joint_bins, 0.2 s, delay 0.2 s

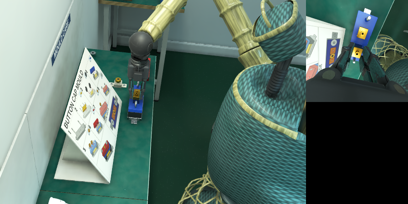R joints 129 27 68 122 -60 -72 -30, 532 23 108, -1 0 -100, -92 -39 1, 26. Torso joints 433. Camera 86 1070 1099, 25 -70 -67, -90 -42 10

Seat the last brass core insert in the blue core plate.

128 127 127 129 126 130 130 36 128
